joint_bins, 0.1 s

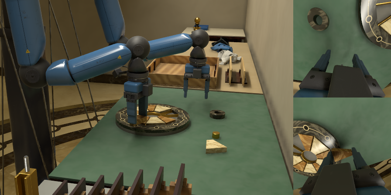R joints -27 -3 113 0 -110 32, 376 -67 70, 0 0 -100, -9 -100 0, 61. L joints 10 8 97 1 -106 -86, 480 282 56, 0 -1 -100, -97 -23 1, 72. Torso joints 680. Base. Camera 807 -1057 487, -36 88 -31, 93 38 1

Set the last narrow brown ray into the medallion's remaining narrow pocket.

118 138 117 127 129 151 132 134 131 123 128 129 134 195 128 128 128 128
